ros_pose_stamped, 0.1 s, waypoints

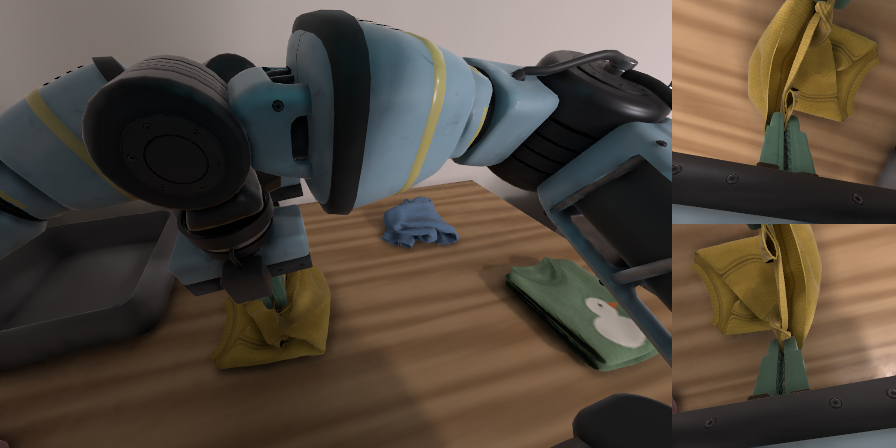R 422 6 919, 10 -9 -99, -3 -100 9, 4. L 540 -6 917, -9 -9 -99, 2 100 -9, 4. Base. Head -16 38. Camera 243 -23 1166, 75 -21 -62, -27 -96 0
right_pose: {position: {x: 0.4225, y: 0.0064, z: 0.9191}, orientation: {x: 0.997, y: -0.013, z: 0.052, w: 0.046}}
right_gripper: {position: 0.0037}
left_pose: {position: {x: 0.5397, y: -0.0060, z: 0.9170}, orientation: {x: -0.010, y: -0.998, z: 0.046, w: 0.046}}
left_gripper: {position: 0.0035}
base: {forward: 0.0000, left: 0.0000, turn_left: 0.000}
head: {pan: -0.275, tilt: 0.669}

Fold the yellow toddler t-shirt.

right_pose: {position: {x: 0.4279, y: 0.0256, z: 0.9091}, orientation: {x: 0.999, y: -0.005, z: 0.051, w: 0.014}}
right_gripper: {position: 0.0016}
left_pose: {position: {x: 0.5452, y: 0.0133, z: 0.9070}, orientation: {x: -0.001, y: -0.999, z: 0.013, w: 0.046}}
left_gripper: {position: 0.0000}
base: {forward: 0.0003, left: 0.0007, turn_left: 0.000}
